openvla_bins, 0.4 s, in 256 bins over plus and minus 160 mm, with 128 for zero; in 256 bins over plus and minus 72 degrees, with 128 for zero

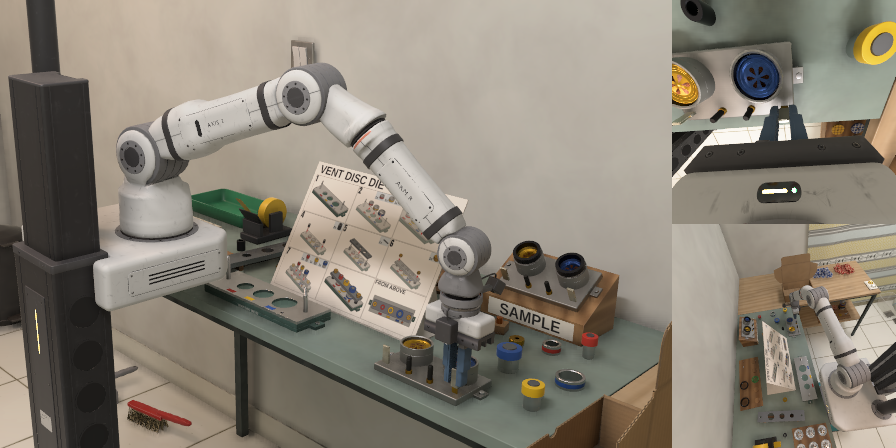R 202 257 1486, -2 95 31, 71 23 -67, 14. Base. Camera 740, 2 -95 -30

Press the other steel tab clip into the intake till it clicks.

128 131 129 128 128 128 0 128 128 128
